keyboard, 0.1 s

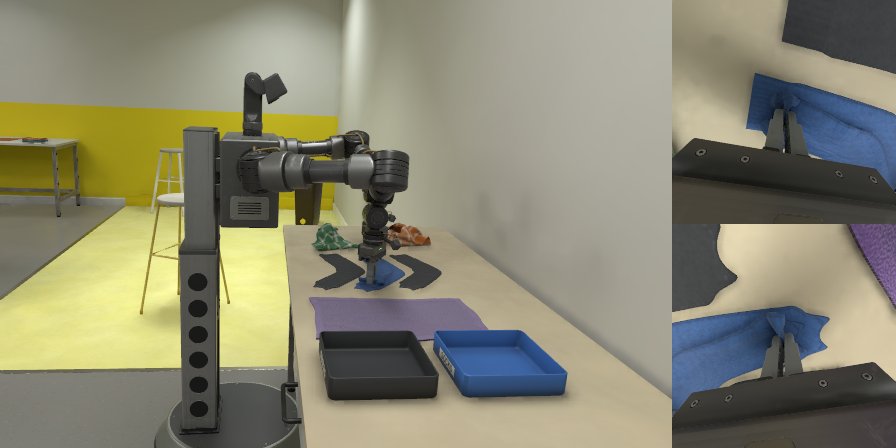R 136 546 1643, 0 100 0, -46 0 -89, 4. L 161 545 1923, 0 100 0, 44 0 -90, 5. Base. Camera 1385, 1 22 98, 100 -5 0

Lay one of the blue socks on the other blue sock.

R> s1 z2 L> z2
